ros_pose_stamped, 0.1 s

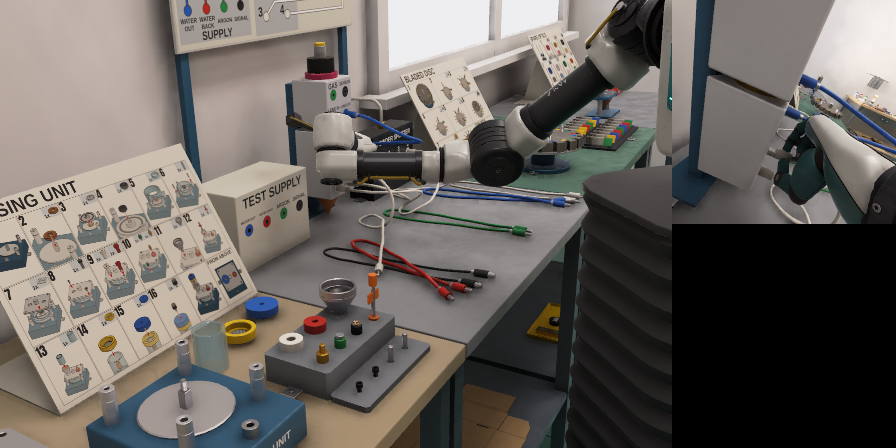R 405 -656 122, -3 -47 -88, -66 -65 37, 1, tips 17 35 106, 18 58 108, 7 45 62, -10 43 56, -22 41 51. Base. Camera 731 824 548, -18 -92 -34, -98 21 -4
pose: {position: {x: 0.4049, y: -0.6560, z: 0.1216}, orientation: {x: 0.906, y: -0.346, z: 0.074, w: 0.233}}
gripper: {position: 0.0012}
thumb: {thumb_x: 0.0171, thumb_y: 0.0352, thumb_z: 0.1057}
index: {index_x: 0.0184, index_y: 0.0580, index_z: 0.1076}
middle: {middle_x: 0.0066, middle_y: 0.0447, middle_z: 0.0624}
ring: {ring_x: -0.0102, ring_y: 0.0429, ring_z: 0.0558}
little: {little_x: -0.0216, little_y: 0.0413, little_z: 0.0508}
base: {forward: 0.0000, left: 0.0000, turn_left: 0.000}

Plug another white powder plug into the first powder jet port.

pose: {position: {x: 0.4032, y: -0.6581, z: 0.1196}, orientation: {x: 0.906, y: -0.346, z: 0.073, w: 0.233}}
gripper: {position: 0.0000}
thumb: {thumb_x: 0.0208, thumb_y: 0.0563, thumb_z: 0.0919}
index: {index_x: 0.0234, index_y: 0.0371, index_z: 0.0927}
middle: {middle_x: 0.0066, middle_y: 0.0447, middle_z: 0.0623}
ring: {ring_x: -0.0105, ring_y: 0.0424, ring_z: 0.0560}
little: {little_x: -0.0212, little_y: 0.0413, little_z: 0.0509}
base: {forward: 0.0001, left: -0.0001, turn_left: 0.000}
